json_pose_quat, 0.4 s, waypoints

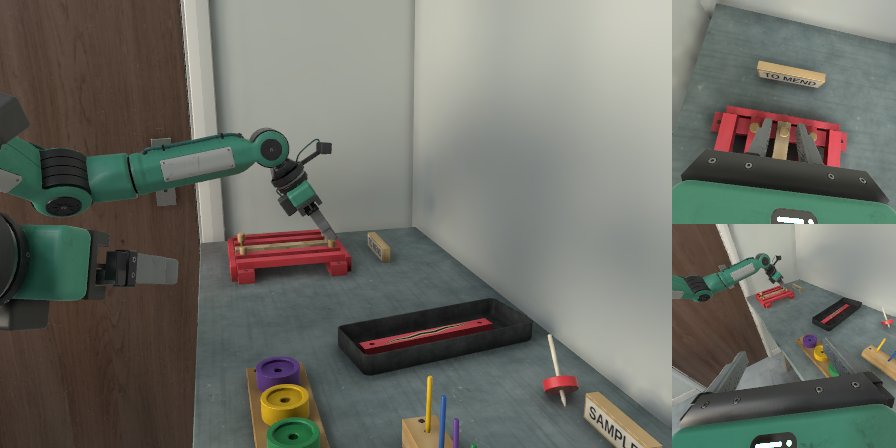R 439 -163 222, 48 79 -37, 86 -51 3, 110. L 827 439 53, 53 -6 -85, -12 -99 0, 36. Base. Camera 479 -686 386, 30 92 -26, 95 -31 -2
{"right": {"position": [0.439, -0.163, 0.222], "rotation": [0.268, -0.716, -0.416, -0.493], "gripper": 0.110}, "left": {"position": [0.827, 0.439, 0.053], "rotation": [0.017, 0.959, -0.055, 0.277], "gripper": 0.036}, "base": [0.000, 0.000, 0.000]}

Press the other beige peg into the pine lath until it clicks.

{"right": {"position": [0.439, -0.164, 0.221]}, "left": {"position": [0.826, 0.438, 0.066], "rotation": [0.017, 0.959, -0.055, 0.278]}}
